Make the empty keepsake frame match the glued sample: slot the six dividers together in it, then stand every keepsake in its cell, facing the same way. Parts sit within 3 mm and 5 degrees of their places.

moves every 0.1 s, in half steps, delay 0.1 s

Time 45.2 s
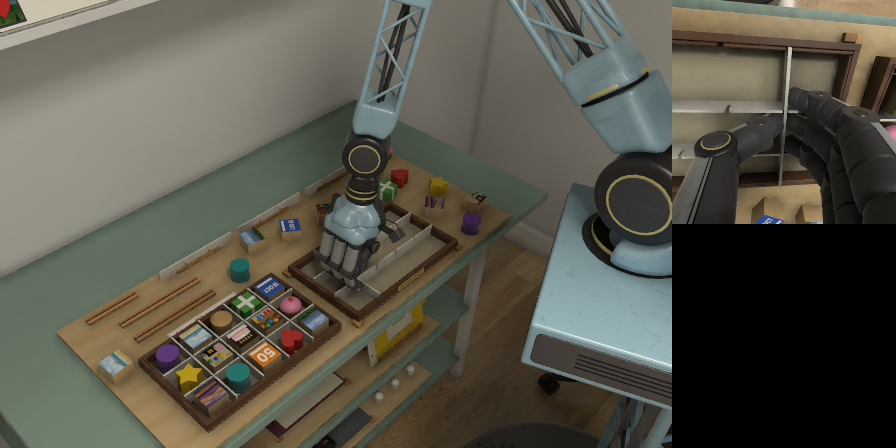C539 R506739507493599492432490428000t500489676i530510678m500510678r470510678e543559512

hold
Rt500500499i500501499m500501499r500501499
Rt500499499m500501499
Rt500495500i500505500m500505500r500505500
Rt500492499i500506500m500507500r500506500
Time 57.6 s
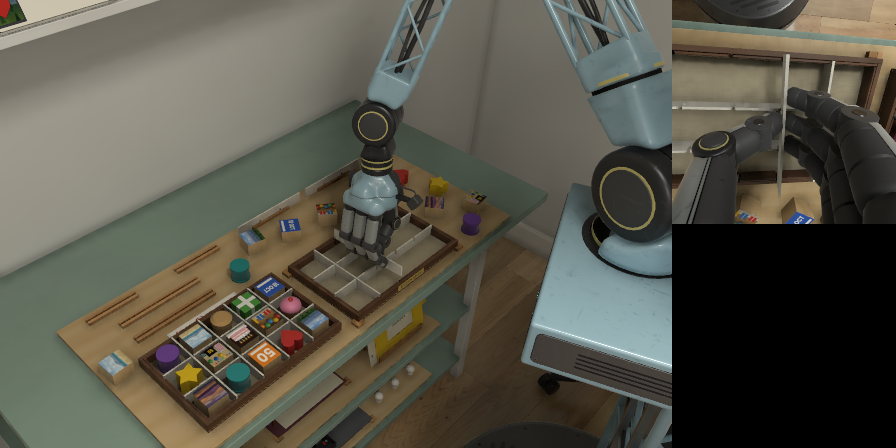C539 R518732516501599484432489428000t500488675i530509678m500508678r470508677e562557527

R500512500
R501510502
R500506503
R498504501
R500500500
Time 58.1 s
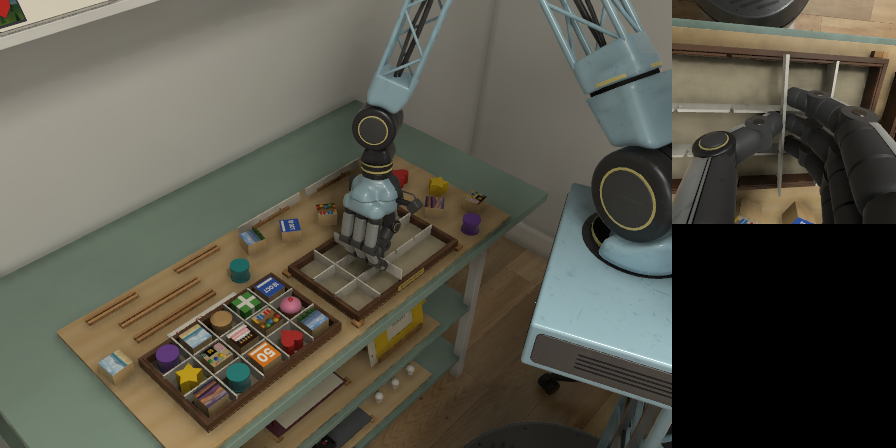C539 R518734516501599484432489428000t500488675i530509678m500508678r470508677e560559528

R500500500
hold
hold
hold
hold
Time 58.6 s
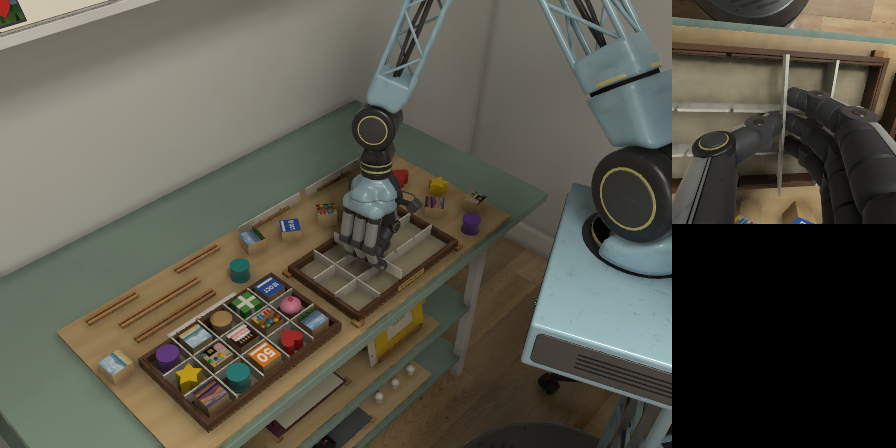C539 R518734516502599484432489428000t500488675i530509678m500508678r470508677e560559528

R498498501
R498496501
R498492501
R500490500
R500488500
R500490500
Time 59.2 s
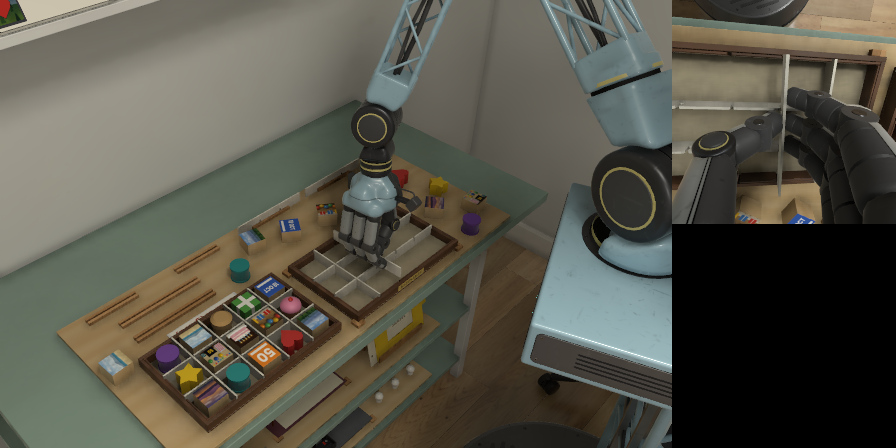C539 R517733516502599484432489428000t500488675i530509678m500508678r470508677e561558527

R500492500
R500494500
hold
hold
hold
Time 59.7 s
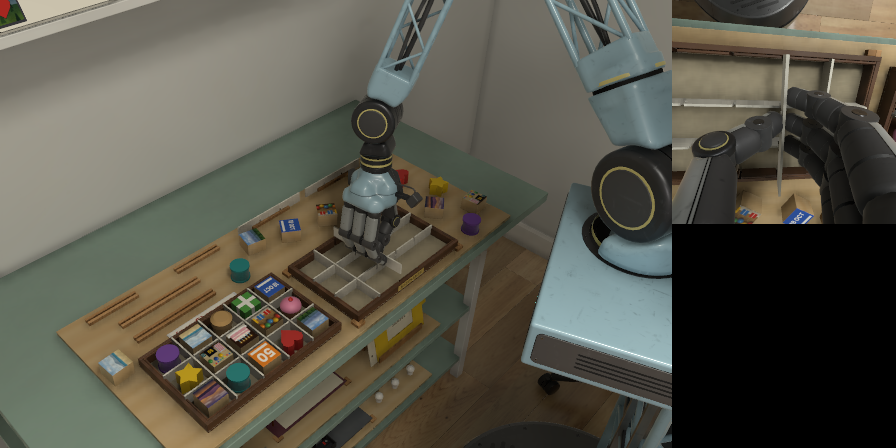C539 R517731516501599484432489428000t500488675i530509678m500508678r470508677e563557526

hold
R500498500
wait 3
R503500515502500503500t500517492m500483491
R504500526504502505500
R505500524
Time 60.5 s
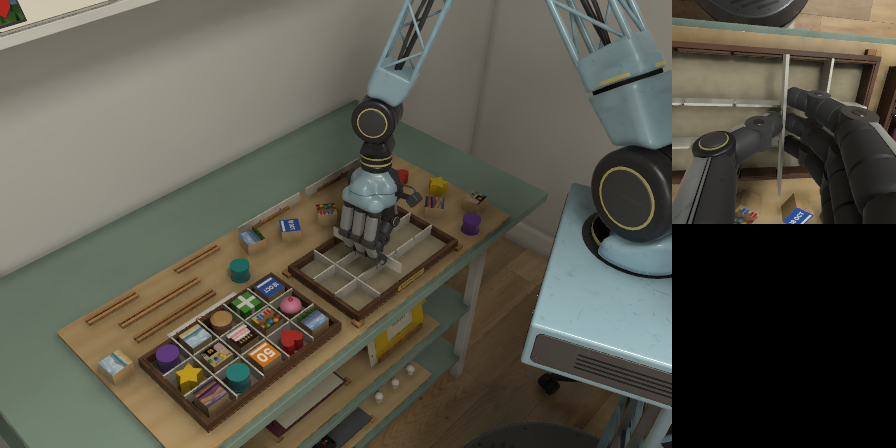C539 R517731517501599484432489428000t500488675i530509678m500508678r470508677e563557527

hold
hold
hold
hold
R500504500
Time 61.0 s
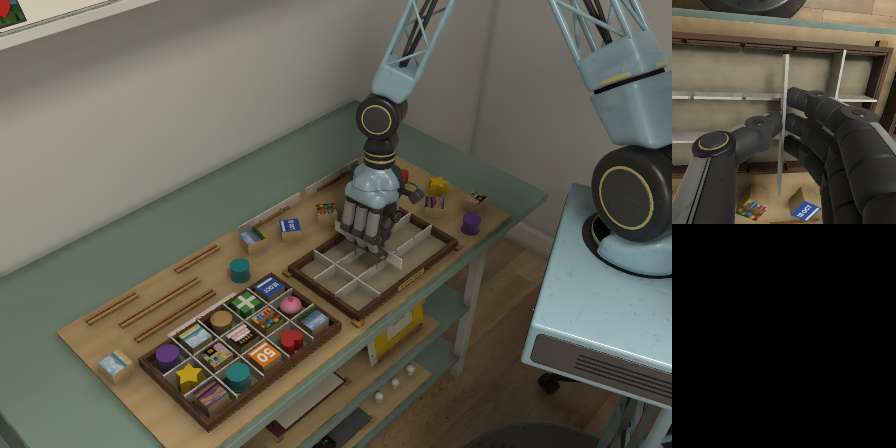C539 R518731520499599485431489428000t500488675i530509677m500508678r470508677e565557528

R500508500
R500510500
R500508500
R500506500
hold
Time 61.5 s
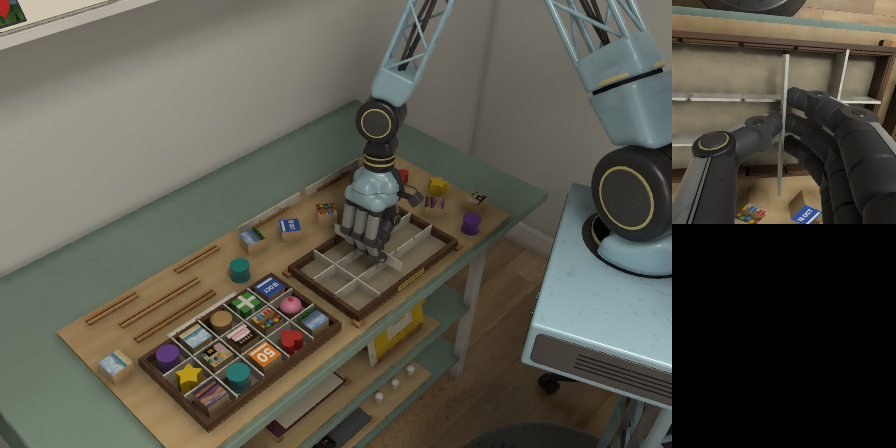C539 R518733520499599485431489428000t500488675i530509677m500508678r470508677e563558528

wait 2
Rt500509496i500495497m500491496r500496498
Rt500499500i500499500m500499500r500499500
Ri500501500m500501500r500501500
Ri500501500
Rt500500499i500501500m500501500r500501500
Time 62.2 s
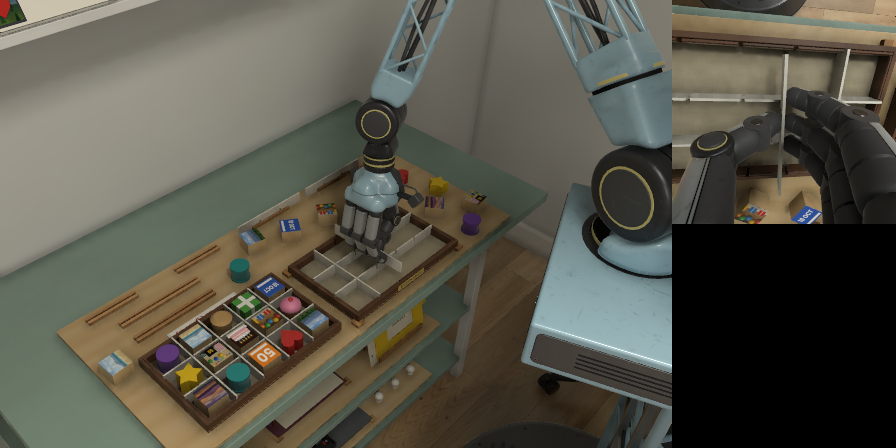C539 R518733520499599485431489428000t500486676i530510678m500509678r470509678e563558528

Rt500499500i500501500r500501500
Rt500495500i500505500m500505500r500506500
Rt500493500i500506500m500509499r500507500
Ri500506500m500507499
Rt500498500m500504500
